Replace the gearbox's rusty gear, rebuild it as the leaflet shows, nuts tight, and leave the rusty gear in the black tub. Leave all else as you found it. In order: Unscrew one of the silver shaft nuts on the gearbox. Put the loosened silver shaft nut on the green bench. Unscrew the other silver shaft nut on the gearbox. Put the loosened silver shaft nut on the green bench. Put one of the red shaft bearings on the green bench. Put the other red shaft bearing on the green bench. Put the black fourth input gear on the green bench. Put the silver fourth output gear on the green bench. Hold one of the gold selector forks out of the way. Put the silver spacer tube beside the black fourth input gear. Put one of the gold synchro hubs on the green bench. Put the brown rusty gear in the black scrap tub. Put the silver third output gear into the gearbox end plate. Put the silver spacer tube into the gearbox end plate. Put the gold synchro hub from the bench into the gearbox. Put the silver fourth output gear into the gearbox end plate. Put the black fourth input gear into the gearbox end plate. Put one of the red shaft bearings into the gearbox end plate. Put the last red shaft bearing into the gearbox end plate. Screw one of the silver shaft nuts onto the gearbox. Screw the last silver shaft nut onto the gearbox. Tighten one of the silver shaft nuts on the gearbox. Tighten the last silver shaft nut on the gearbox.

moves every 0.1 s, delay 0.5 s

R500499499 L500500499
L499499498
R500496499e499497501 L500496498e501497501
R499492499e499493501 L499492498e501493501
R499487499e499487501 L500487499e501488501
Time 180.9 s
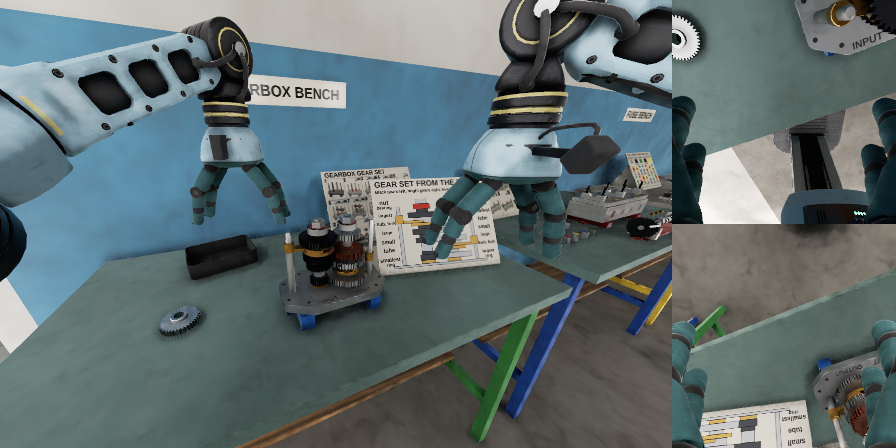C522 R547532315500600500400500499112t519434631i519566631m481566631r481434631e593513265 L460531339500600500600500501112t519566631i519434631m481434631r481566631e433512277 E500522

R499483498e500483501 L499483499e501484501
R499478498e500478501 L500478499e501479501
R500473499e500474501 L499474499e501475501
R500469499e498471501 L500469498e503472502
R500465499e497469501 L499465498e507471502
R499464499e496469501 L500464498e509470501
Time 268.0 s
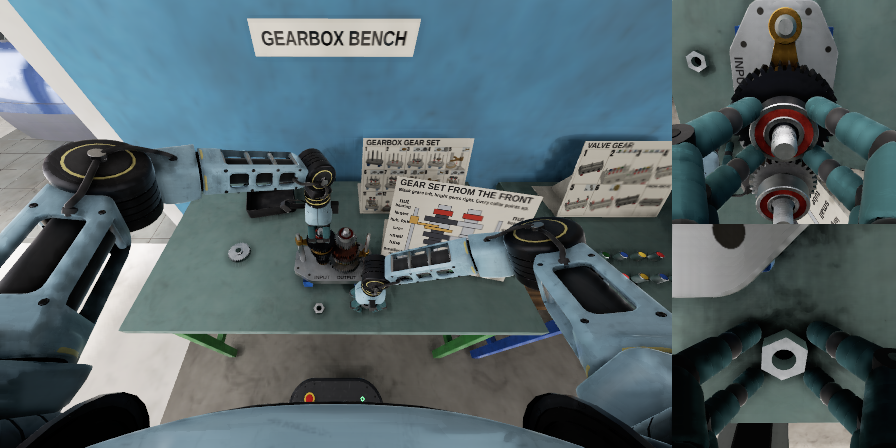C552 R523679311500600500600500501029t518478631i519523631m481522631r481477631e581576296 L488629344500600500499500600027t519521630i519478630m481479630r481521630e428549303 E500552

Rt500500501i500500501m500502501r500500501 Li500512496m500512496r500488496
R500496499t500494504i500508504m500509504r500493504 L500497499i500511496m500511496r500489496
R500484499m500509504 L500486499
R500469499t500497502i500504502m500505502r500496502 L499472499
R499456501500502500500t500502499i500498499m500497499r500502499 L497462499
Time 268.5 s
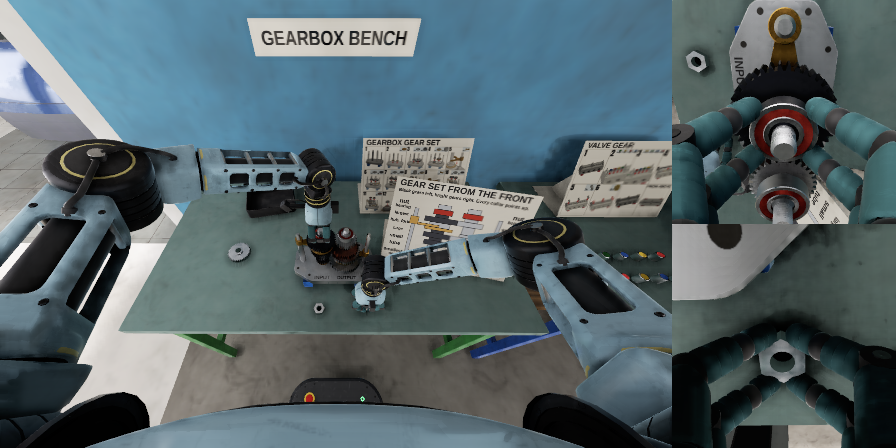C552 R523679311500600500600500501004t519488627i519509627m481509627r481490627e581576296 L488629343500600500499500600028t519521630i519478630m481479630r481521630e428549302 E500552

R498450502500506500500t500496499i500504499m500503499r500496499e512472504 L491460498i500513496m500513496
R496451505499512500500t500487500i500514500m500513500r500486500 L476470498r500488496
R495455508499519500500t500486501i500516501m500515501r500485501 L459482498t500491497i500515495m500515495r500486495e469488490
R493458510499523500500t500489500i500513501m500513501r500487501 L444499499t500490497i500517494m500517494r500484494
R492460512500525500500t500495500m500507501r500493501 L435514499t499489497i500518494r500483494
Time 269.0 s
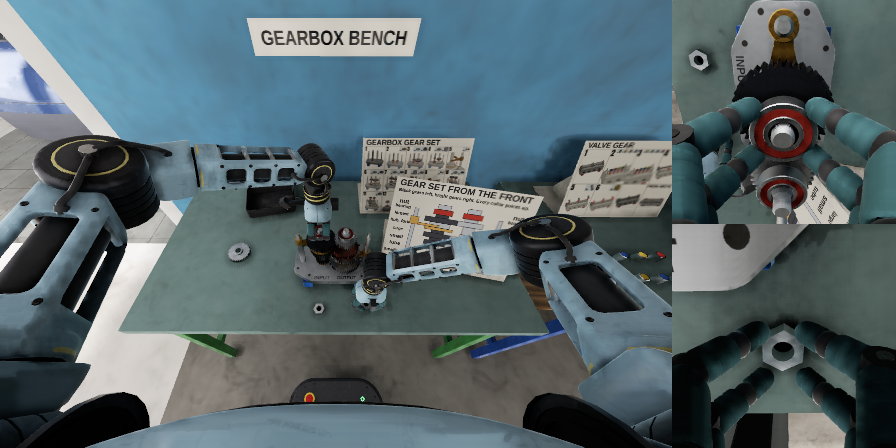C552 R523674311500600500600500501015t519483631i519515630m481516630r481485630e582575296 L488624343500600500499500600028t519521630i519478630m481479630r481521630e427547302 E500552

R492461512500526500500m500504501 L436531499
R493461512500526500500 L442545498
R493461512499527500500 L454557498
R494461513499526500500i500501500 L465566498
R494462513500526500500 L476571499
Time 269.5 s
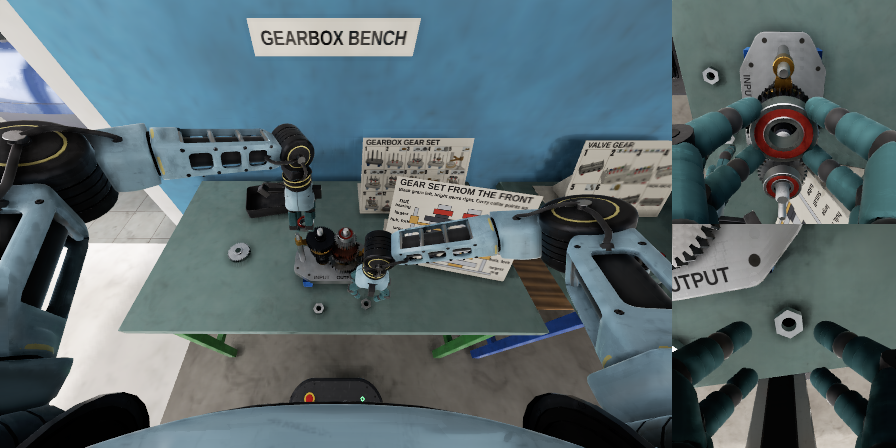C552 R521656314499600500598501481041t519471631i519528631m481528630r481472630e586565297 L475616343500600500499500600027t519521630i519478630m481479630r481520630e417542299 E500552

R494462513500526499500 L484575499
R493462512500527499500 L492576498e518538507
R493462512500527500500 L496576498
R492464513500526500500 L499567498
R492467515500526500500 L501555498
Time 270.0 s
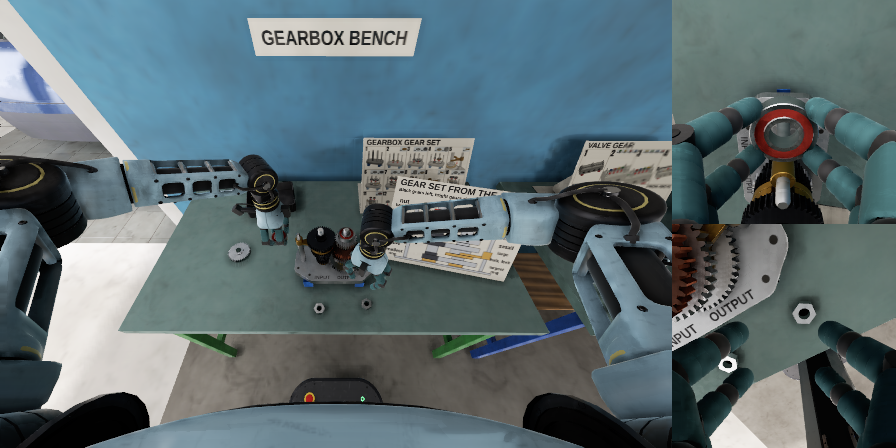C552 R519643319499600500587500451044t519469631i519530631m481531631r481470631e588560297 L457632343500600500499500600027t519521630i519478630m481479630r481520630e406549294 E500552

R491471517499526500500 L502536498
R490474519500526500500
R488479521500526500500 L501507499
R487484523500526500500
R485489526500526500500
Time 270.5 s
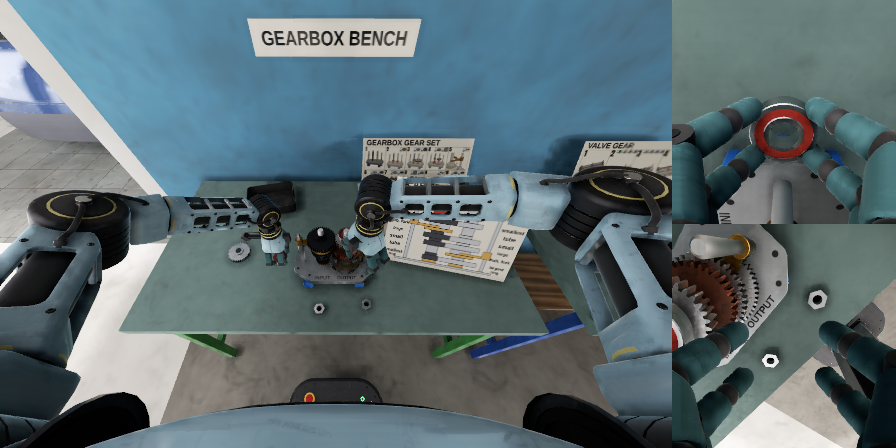C552 R516629324500600500565500424045t519469631i519531631m481531631r481470631e586554298 L453662343500600499499501600027t519521630i519478630m481479630r481520630e411563296 E500552

R484493528500526500500
R484497529501525500500
R485500527501523500500
R490501519501516500500 Lm501518493
hold
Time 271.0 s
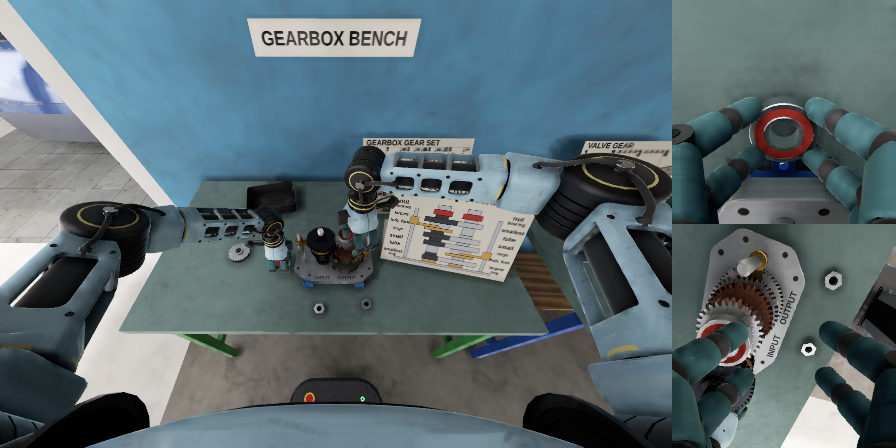C552 R512619332500600500535500406045t519469631i519531631m481531631r481470631e581551300 L453671343500600500499500600027t519521630i519478630m481479630r481520630e414569296 E500552

R498500503501504500500
hold
hold
hold
R501512499 L500507499
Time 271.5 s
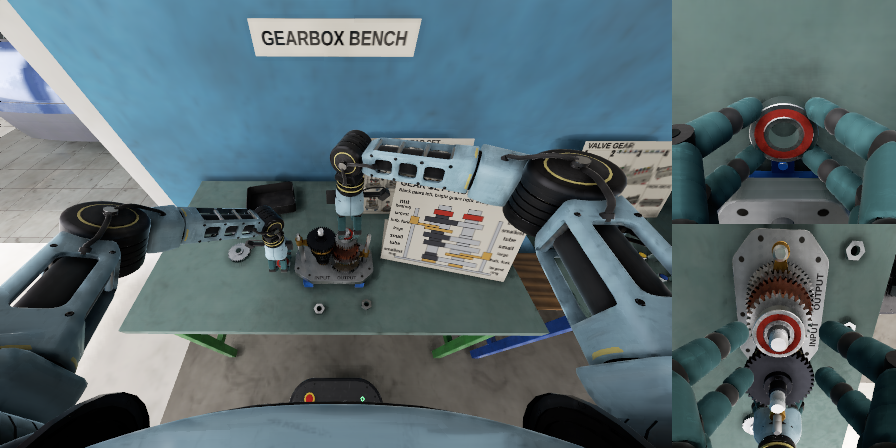C552 R506618343500600499503499400045t519469631i519531631m481531631r481470631e571552303 L453671343500600500499500600027t519521630i519478630m481480630r481520630e414569296 E500552

R501524499e495510501 L500514499
R501531499e495512500 L501518499
R501529499t500505500i500495500m500494500r500506500 L501518499
R501520499t500511500i500489500m500488500r500512500 L501515499
Rt500511500i500489500m500488500r500512500 L501512498t500492498i500513496m500513496r500487496
Rt500505501i500495501m500496500r500504500 L500507498t500497499i500504499m500504499r500496499
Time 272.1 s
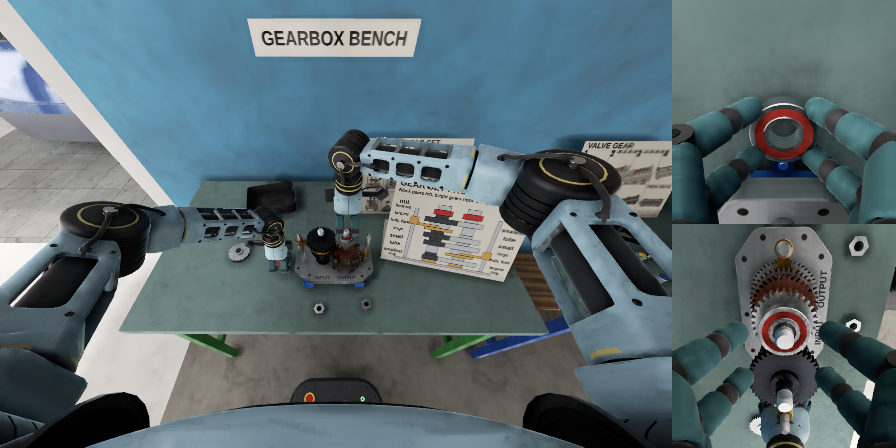C552 R506619343500600500501500400045t519469631i519531631m481531631r481470631e570552303 L453671343500600500499500600027t519521630i519478630m481480630r481520630e414569296 E500552

Rt500501499i500495499m500495498r500504498 Lt500501500i500499500m500499500r500501500
Rt500506497i500487496m500487495r500512495 L500501499t500503500i500497500m500497500r500503500
Rt500511495i500481492m500480492r500520492 Lt500505500i500495500m500495500r500505500
Rt500509497i500485495m500485495r500516495 Lt499509500i500491500m500491500r500509500
Rt500506498i500490496m500489496r500511496 Li500491500m500490500r500509500
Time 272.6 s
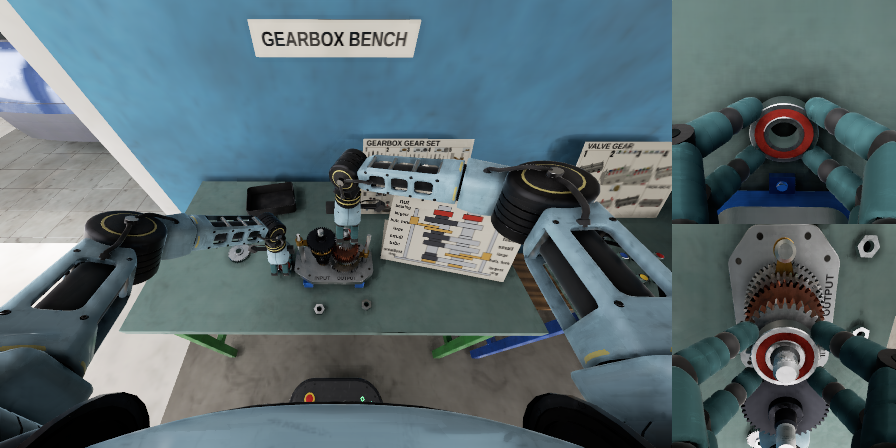C552 R506629343500600500501500400030t519478631i519524631m481523631r481477631e569556303 L453679343500600500499500600027t519521630i519478630m481480630r481520630e418574295 E500552

Ri500490497m500490497 Li500495501m500493501r500506501
Lt500501501i500499501m500497501r500502501
Rr500511497
hold
hold
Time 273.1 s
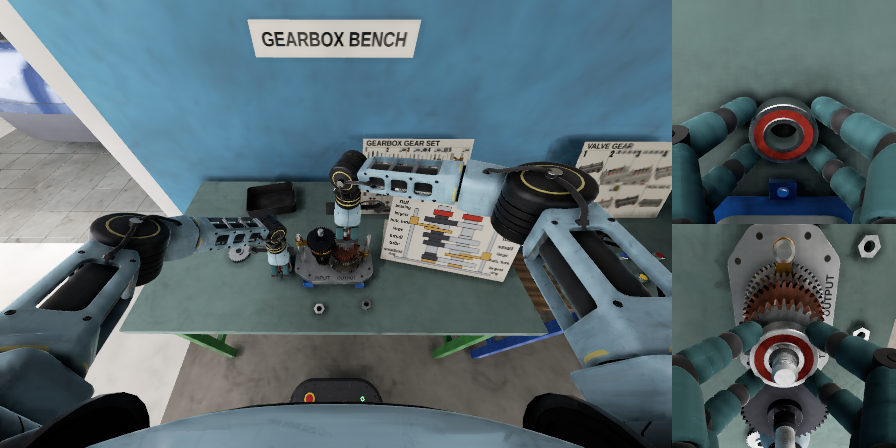C552 R506629344500600500501500400027t519479630i519522630m481521630r481479630e569557303 L453680343500600500499500600037t519527630i519473630m481474630r481526630e418575295 E500552

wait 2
R500485499
R501472499
R503461497 Lm500501500
R508460494i500488496m500488496r500512496 L500497499
R521470484t499507498i500486495m500486495r500515495 L500484499
R534483475t499509497i500484494m500484494r500517494 L501467499
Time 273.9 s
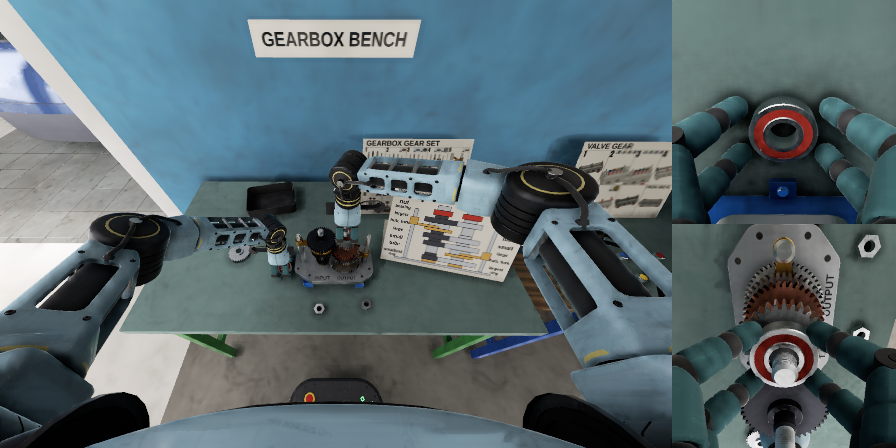C552 R506629344500600500501500400027t519479630i519522630m481521630r481479630e569557303 L453680343500600500499500600046t519531631i519469631m481468631r481531631e418575295 E500552

R547501466t499510497i500483494m500483494r500518494 L502448498
R553517461 L505435498t500506500i500495500m500495500r500506500
R552535461 L511428498t500517500i500483500m500483500r500517500
R547549464 L519427498t500517500i500482500m500482500r500518500
R542559468 L529430499
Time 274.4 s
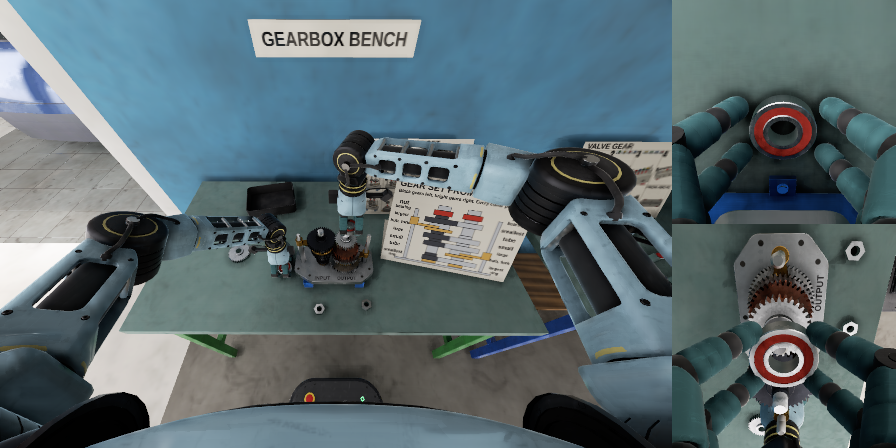C552 R509617341500600500501500400027t519479630i519522630m481521630r481479630e573551303 L453678343500600500499500600046t519531631i519469631m481469631r481531631e418574295 E500552

R537564471e526522482 L538434499t500505499e512468507
R533568475 L547439499
R528570478 L553442498
R522573482 L556445498
R516573486 L556447498
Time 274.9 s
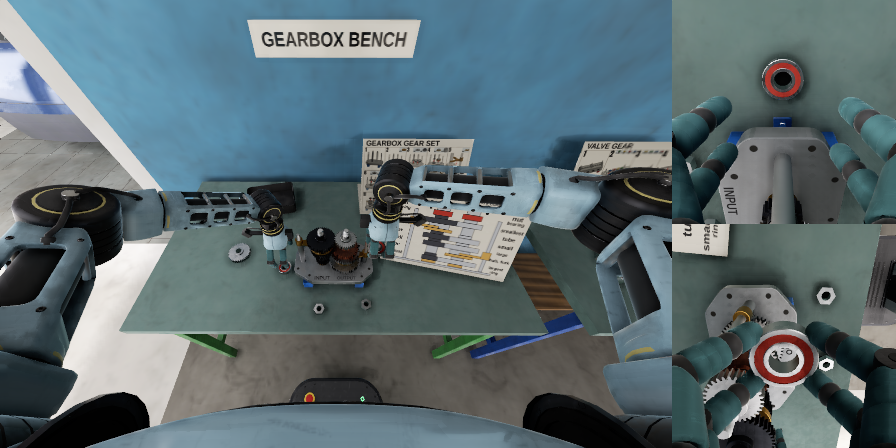C552 R527627329500600501501501400027t519479630i519522630m481520630r481479630e592553296 L456653343500600501499499600075t519546632i519455632m481455632r481545632e410561296 E500552

R510567490 L549454498
R505555494 L540462498
R502536496 L526475498
R500519498
hold
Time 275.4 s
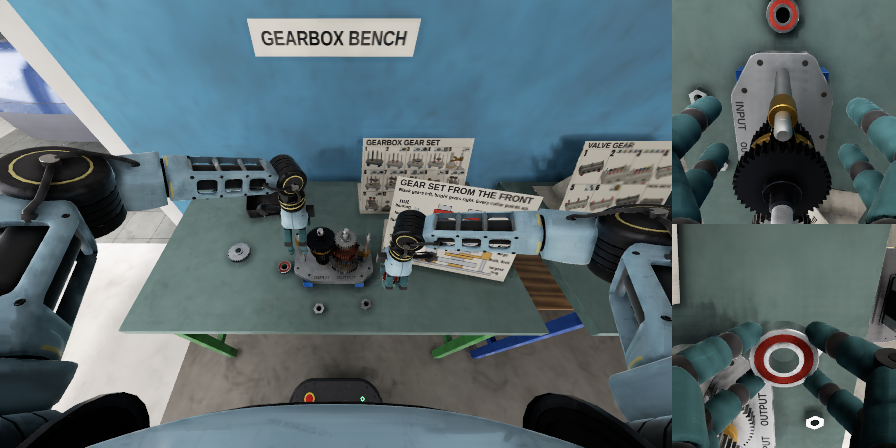C552 R538653321500600499501499400027t519479630i519522630m481520630r481479630e599562290 L475630343500600501499499600082t519549631i519451631m481451631r481549631e416549299 E500552

hold
hold
hold
hold
hold
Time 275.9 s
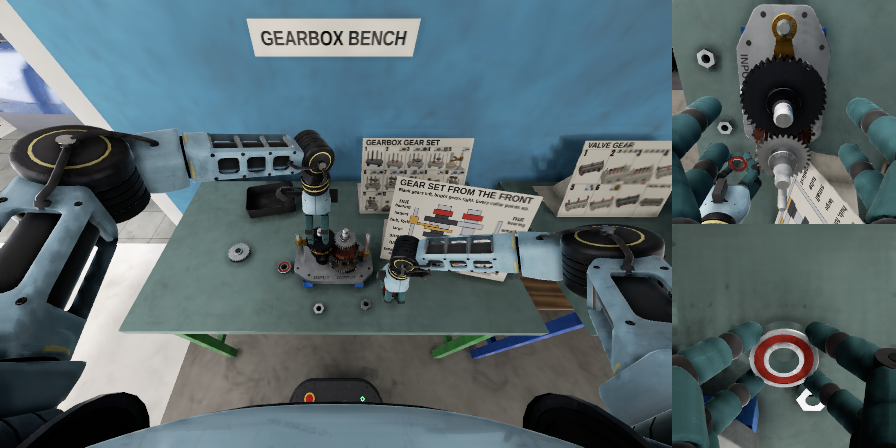C552 R540671319500600499501499400027t519479630i519522630m481520630r481479630e596572289 L487618343499600500499500600082t519549631i519451631m481451631r481549631e425544302 E500552

R499499500
hold
hold
R499499499
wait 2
R499506499t499514495i501476490m501477491r501524490 L500511499
R499513499t499515494i501475489m501475489r501526488e493505503 L500522499
R499518499i501474489m501475489r501526488 L500534499
